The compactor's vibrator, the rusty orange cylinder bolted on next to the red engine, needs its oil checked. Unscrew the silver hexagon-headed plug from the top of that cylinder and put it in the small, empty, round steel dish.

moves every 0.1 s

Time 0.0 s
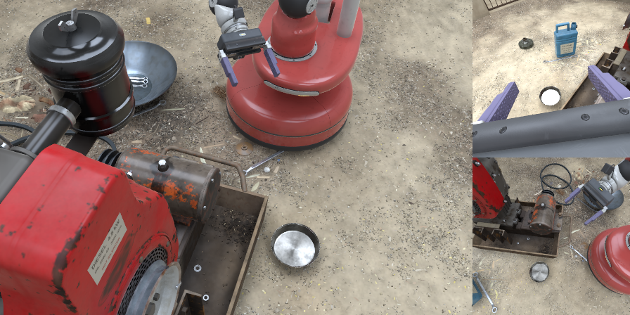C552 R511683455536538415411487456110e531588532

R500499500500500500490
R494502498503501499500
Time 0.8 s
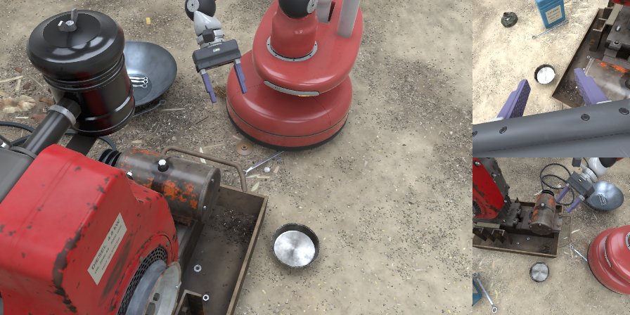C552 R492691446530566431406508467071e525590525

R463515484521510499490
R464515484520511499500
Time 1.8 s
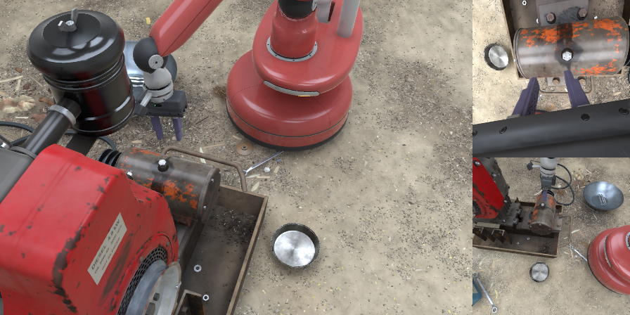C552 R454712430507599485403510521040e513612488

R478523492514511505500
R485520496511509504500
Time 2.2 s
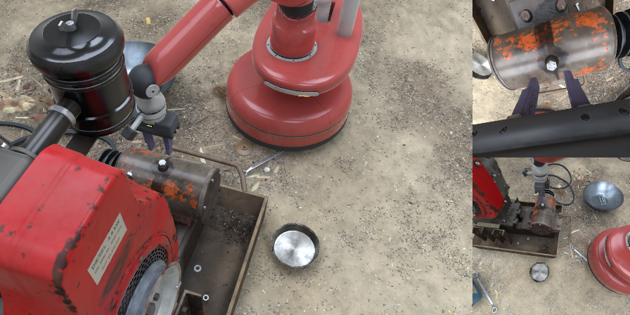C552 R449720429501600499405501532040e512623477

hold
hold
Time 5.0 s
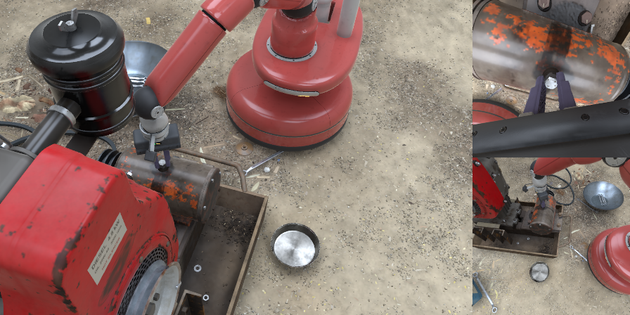C552 R448734428500600500405500468018e506630475

R499499501500444500500
R499499501500444500500
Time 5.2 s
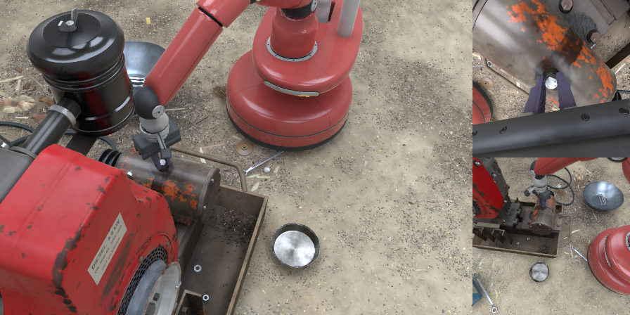C552 R449734428500600500426500433018e504629477

R499499500500444500500
R499499500500444500500
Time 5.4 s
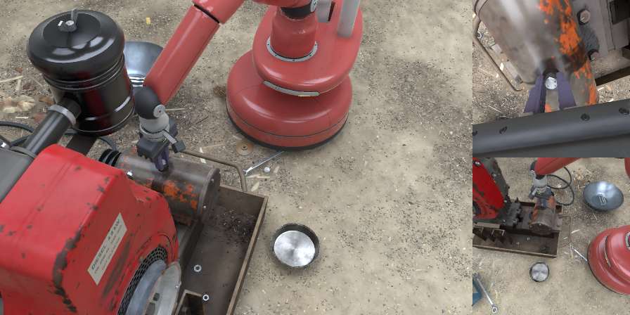C552 R449734428500600500460500408018e501628479

R499499500500444500500
R498499500500443500500
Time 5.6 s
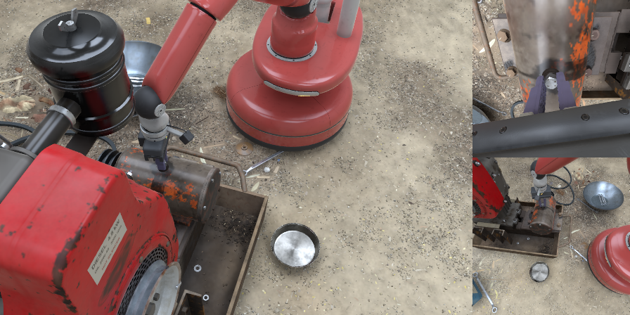C552 R449734428500600500501500400018e498627482

R498499500500443500500
R498499500500444500500
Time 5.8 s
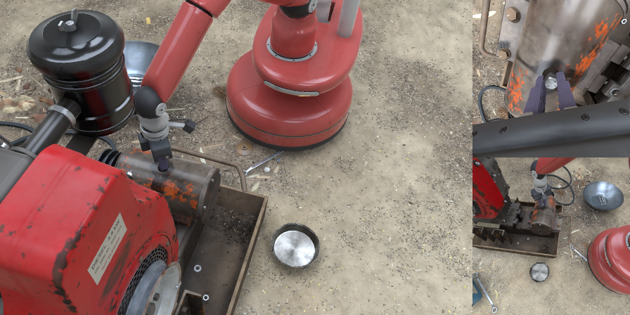C552 R449734428500600500542500409018e495627484

R498499500500444500500
R498499499500444500500e483504512
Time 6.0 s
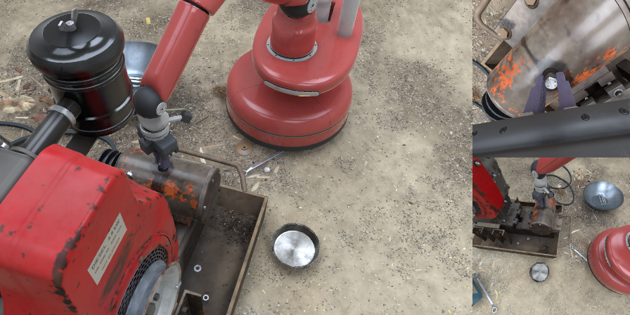C552 R449734428500600500575500434018e493627487

R499499499500444500500
R499499499500444500500
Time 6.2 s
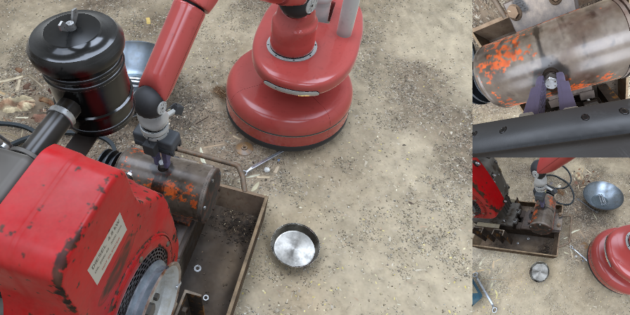C552 R448734428500600500596500471018e489628490

R499499499500444500500
R499499499500444500500
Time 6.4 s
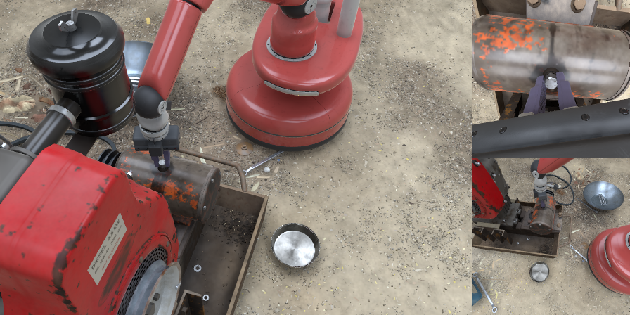C552 R448734428500600500600500502018e486628492

R499499499500444500500
R499499499500444500500
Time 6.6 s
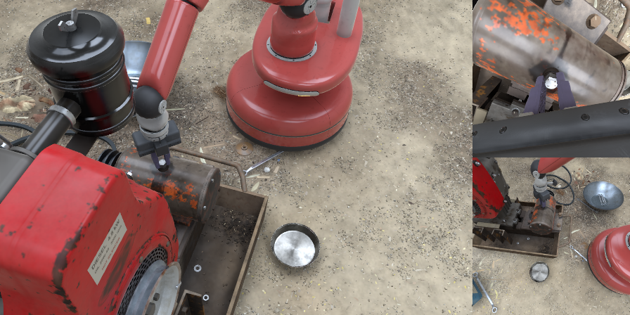C552 R448734428500600500591500542018e484629494

R500499499500444500500
R500499499500448500500
